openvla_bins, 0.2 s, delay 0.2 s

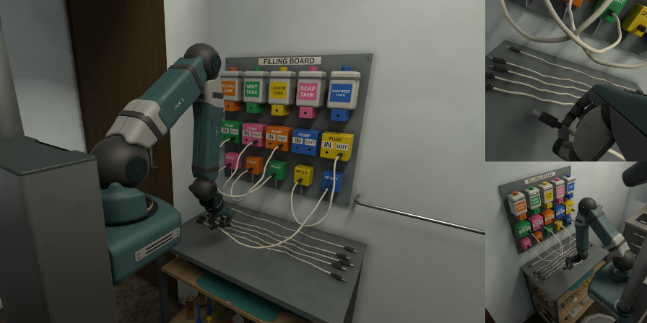R -88 248 972, -28 86 42, 81 -3 58, 0, tips 18 35 106, 19 51 108, 7 45 63. Base. Camera 591, 3 -96 -28

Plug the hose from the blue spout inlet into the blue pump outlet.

133 101 109 118 146 149 0 128 130 127 129 126 126 128 128 128 128 128 128
